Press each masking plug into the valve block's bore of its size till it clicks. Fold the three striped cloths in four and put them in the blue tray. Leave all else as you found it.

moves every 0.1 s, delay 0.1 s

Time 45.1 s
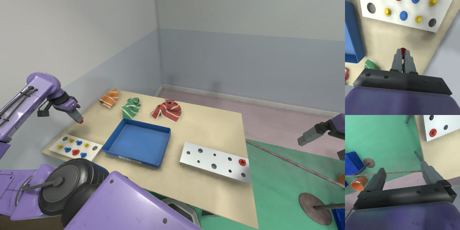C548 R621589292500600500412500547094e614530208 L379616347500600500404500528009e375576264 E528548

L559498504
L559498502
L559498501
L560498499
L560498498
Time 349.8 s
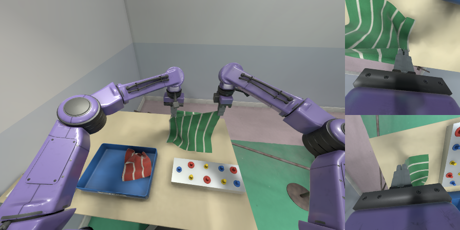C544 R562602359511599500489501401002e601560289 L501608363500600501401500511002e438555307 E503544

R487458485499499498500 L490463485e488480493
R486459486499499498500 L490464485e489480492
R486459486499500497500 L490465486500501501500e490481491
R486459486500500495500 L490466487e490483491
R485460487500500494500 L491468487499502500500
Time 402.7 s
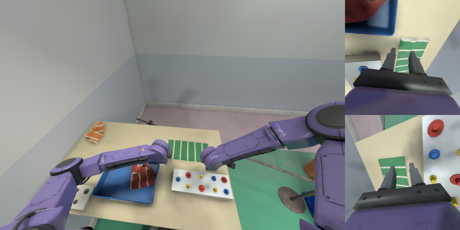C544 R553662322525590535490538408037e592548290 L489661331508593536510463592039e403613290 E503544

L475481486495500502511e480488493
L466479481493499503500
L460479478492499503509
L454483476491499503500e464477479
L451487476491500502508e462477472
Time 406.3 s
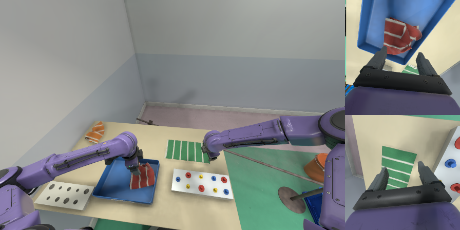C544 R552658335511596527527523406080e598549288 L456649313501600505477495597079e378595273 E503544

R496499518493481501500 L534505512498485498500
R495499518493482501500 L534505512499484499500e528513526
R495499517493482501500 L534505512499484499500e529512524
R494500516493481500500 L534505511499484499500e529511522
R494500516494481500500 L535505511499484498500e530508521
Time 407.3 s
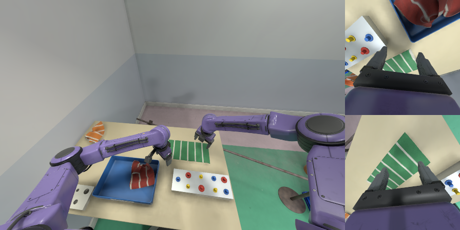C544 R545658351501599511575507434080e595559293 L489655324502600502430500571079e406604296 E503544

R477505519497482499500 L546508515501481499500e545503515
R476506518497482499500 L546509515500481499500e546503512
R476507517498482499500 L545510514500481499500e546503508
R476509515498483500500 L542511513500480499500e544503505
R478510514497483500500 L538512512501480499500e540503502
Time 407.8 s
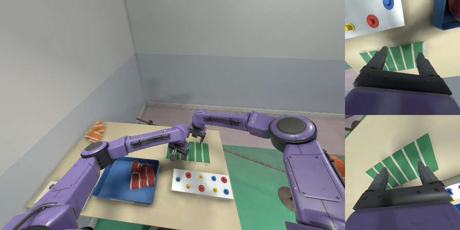C544 R535661360500600506590503457080e585567299 L510659331501600503412500547079e427605303 E503544

R481512511497483499500 L532515511501480499500
R484513509497482499500 L526517509501481499500
R488515506498483499500 L518521506501482500500
R493519504498485500500 L511525504500484500500
R496527502499491500500 L505531502500489499500e510513493
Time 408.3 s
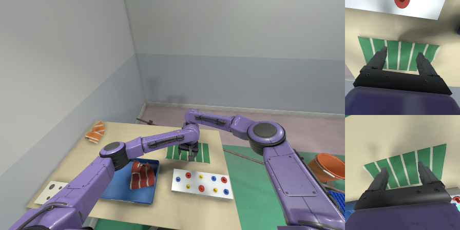C544 R527667364500600501599500483080e574576302 L523667335500600503402500518079e443606303 E503544

R499533501 L502534501e507516491
R500532500 L500532500e505516491
R500525500 L500524500
R500514500 L500514499
hold
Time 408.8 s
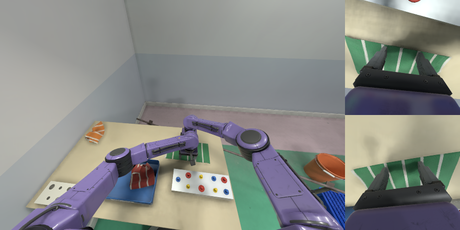C544 R527680364500600500599500489080e568586302 L524680335501600503401501511079e447612300 E503544

hold
R500500500
hold
R500500500500499500500
R500501500 L500501500
R500503500 L500503500
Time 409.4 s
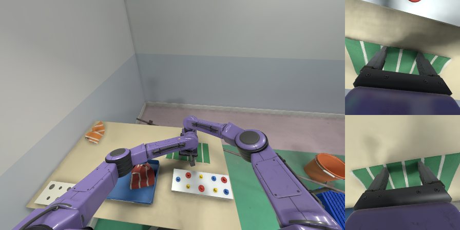C544 R527681364500600500599500489080e568587302 L523681335501600503401501511079e447612300 E503544

R500504500 L500504500
R500505500 L500504500
R500505500 L500504500
R500505499 L500504500
R500504500 L500505500
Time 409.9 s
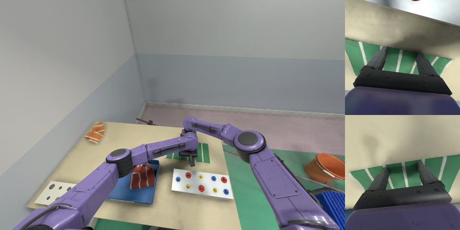C544 R527683365500600500599500490080e567588302 L523682336501600504401501511079e447613299 E503544

R500505500
hold
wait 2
L500504500500500500500
R500505500500500500495 L500504500500500500495
hold
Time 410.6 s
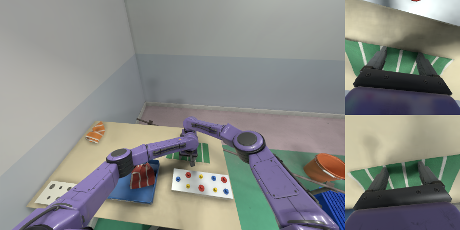C544 R527683365500600500599500490080e566588303 L524682336501600504401500511077e448613300 E503544

hold
R501504500
R501504500499500500495 L500504500499500500495
hold
R500505500500500500495 L500504501500500500495
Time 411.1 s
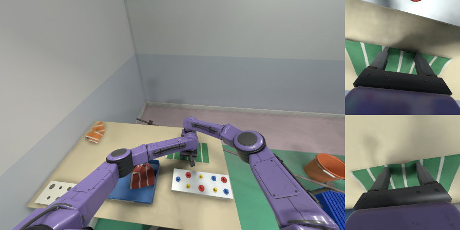C544 R527683365500600500599500490070e567588303 L524682336501600504401500511070e448613300 E503544

hold
R500504500500500500495 L499504501500500500495
hold
R501505500
hold
hold
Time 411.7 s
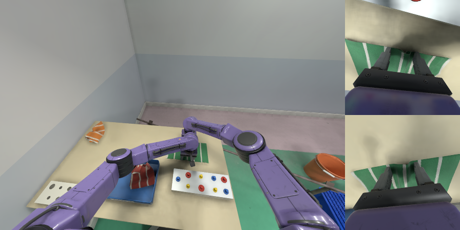C544 R527683365500600500599500490060e567588303 L524682336501600504401500511060e448613300 E503544

hold
hold
hold
R501504500500500500495 L500505500500500500495
hold
R501505500 L500504500
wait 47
R500505500499500500495 L500505500499500500494
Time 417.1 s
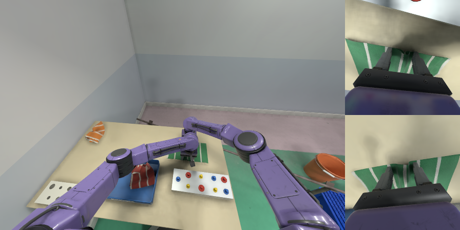C544 R527683365500600501599500490055e567588303 L524682336501600504401500511055e448612300 E503544

hold
hold
L499504501
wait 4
R501504500
hold
R501505500
hold
hold
hold
L500505500
hold
hold
L500504501
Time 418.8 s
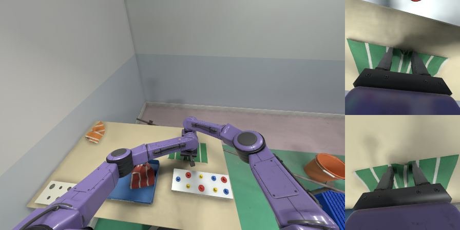C544 R527683365500600500599500490050e567588303 L524682336501600504401500511049e448612300 E503544

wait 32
R501505500500500500494 L499505500500500500495
hold
L500504500
hold
R501505501500500500495 L500505501500499500495
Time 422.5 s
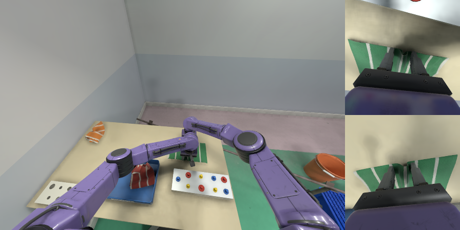C544 R527683365500600500599500490045e567588303 L524682336501600504401500511044e448612300 E503544

hold
R501505500500500500495 L499504501500500500495
hold
R501505500500500500495 L500504501500500501495
hold
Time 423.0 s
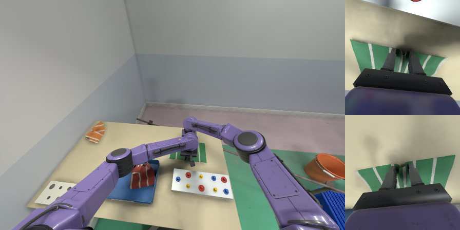C544 R527683365500600501599500490030e567588303 L524682336501600504401500511030e448612300 E503544

R500505500500500500495 L500505500500500500495
hold
hold
L499504500
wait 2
L500505501
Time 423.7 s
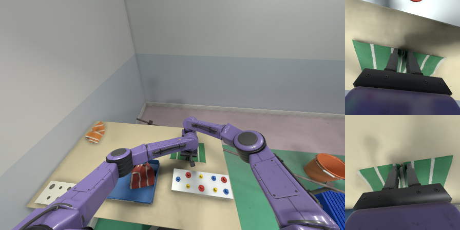C544 R527683365500600501599500490025e567588303 L524682336501600504401500511025e448612300 E503544

hold
hold
L499504500
hold
hold
hold
L499505501
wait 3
L499504500
hold
hold
L500505501
hold
hold
L499504500
hold
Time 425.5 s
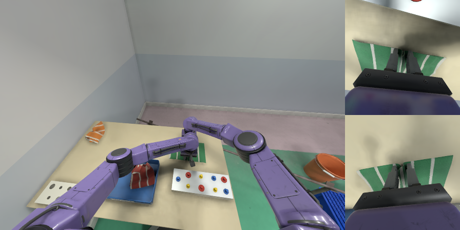C544 R527683365500600501599500490025e567588303 L524682336501600504401500511025e448612300 E503544

hold
hold
hold
hold
L500505501
hold
hold
L499504500
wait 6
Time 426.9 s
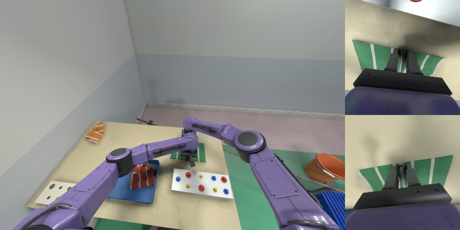C544 R527683365500600501599500490025e567588303 L524682336501600504401500511025e448612300 E503544

L499505501
hold
hold
L499504501
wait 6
L499505500
R501505501499500500495 L500505500499500501494
hold
L500504501
L499504501500500500500
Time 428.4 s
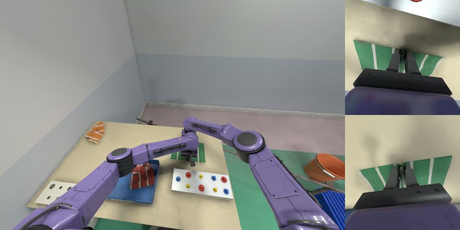C544 R527683365500600500599500490021e567588303 L524682336500600504401500511020e449612300 E503544

hold
hold
L500505501
hold
hold
hold
L499504501
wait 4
L500505501
hold
hold
L499504501
hold
hold
hold
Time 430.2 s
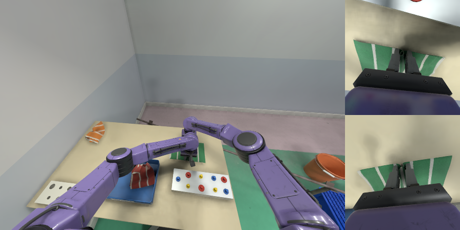C544 R527683365500600500599500490021e566588303 L524682336501600504401500511020e448612301 E503544

L500505501
hold
hold
L499504501
hold
hold
hold
L500505501
hold
hold
L499504501
hold
hold
L499505501
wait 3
L500504501
hold
hold
L499505501
hold
hold
L499504501
hold
hold
L500505501
hold
R501504500500500500494 L499505501500500500495
hold
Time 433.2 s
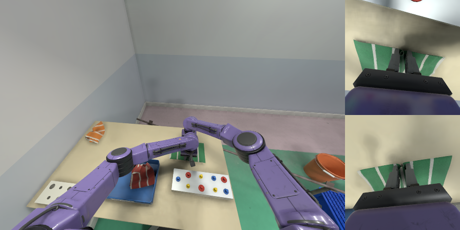C544 R527683365500600500599500490021e566588303 L524682336501600504401500511019e448612301 E503544

R501505501 L499504501
hold
R501505501500500499495 L500505500500500501495
hold
R501505500500500500497 L500504501499500500497
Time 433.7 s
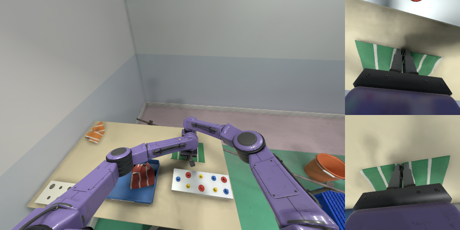C544 R527683365500600500599500490011e566588303 L524682336501600504401500511011e448612301 E503544

L499504501499500500500
R501505500500500500495 L499505501499500500495
hold
hold
hold
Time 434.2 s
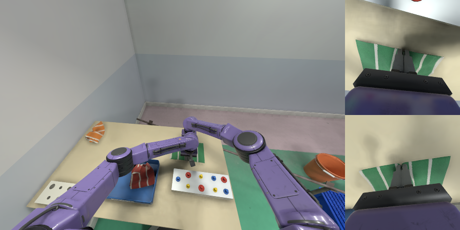C544 R527683365500600501599500490004e567588303 L524682336501600504401500511006e448611301 E503544

R501500500 L499499500
R500493500 L499493500
R500483500 L499484500
R499473500 L499475499e494492505
R499465499499501500500 L498466498e492489507
R498459498499502500500 L497460498500501500500e491486508
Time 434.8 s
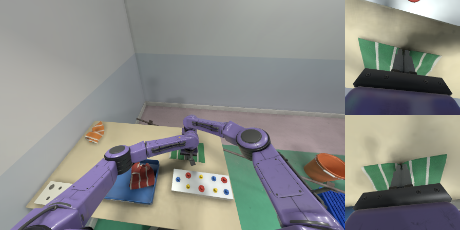C544 R526678364500600500599500490004e569584302 L523677335501600503401500511006e446609301 E503544

R498457498499503500500 L495458499500503501500e490483509
R497457498500504500500 L494457499500505501500e490481509
R497458497499506500500 L492458498500506501500e488481508
R495458497499507500500 L489458497500507500500e486481508
R494463496499509500500 L486463497499509500500e484484506
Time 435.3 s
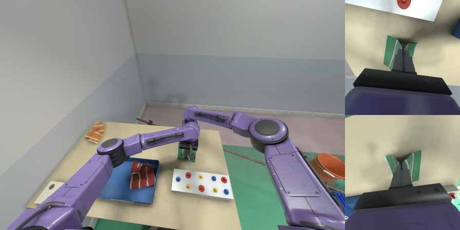C544 R525659364500600500599500484004e573571302 L521658335500600504401500516006e441602305 E503544

R494469495500511499500 L484469498499512500500e482487504
R493475494500514499500 L482475498499514500500e481491502
R492479493499516499500 L480480497499516500500
R491482491499517500500 L477482497499517500500
R490484490499517499500 L475484498499517500500
